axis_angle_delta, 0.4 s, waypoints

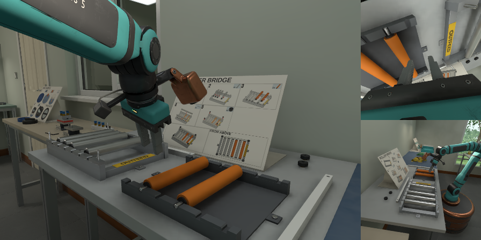R 477 65 101, 42 10 -90, 32 92 25, 35. Camera 14 -207 248, 91 39 -16, 39 -92 -1

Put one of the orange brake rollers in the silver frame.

position: -1.3 -5.6 -2.1; rotation: 0.82 -0.55 -0.17 3.5; gripper: 3.5
